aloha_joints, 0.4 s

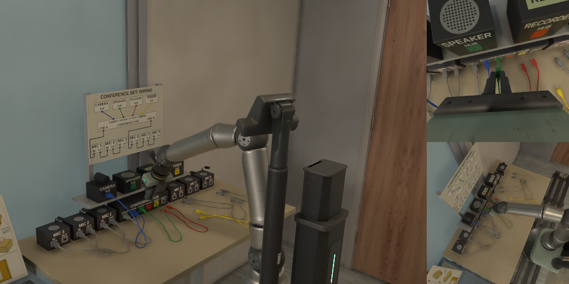R joints 12 8 17 110 -15 34 23, 577 12 104, 50 -7 -86, -13 -99 0, 9. Torso joints 213. Base. Camera -650 1101 806, 62 -73 -28, -76 -65 4
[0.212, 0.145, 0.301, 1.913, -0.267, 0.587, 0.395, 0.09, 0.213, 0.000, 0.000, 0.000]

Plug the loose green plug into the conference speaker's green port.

[0.220, 0.160, 0.350, 1.778, -0.176, 0.695, 0.220, 0.00, 0.213, 0.000, 0.000, 0.000]
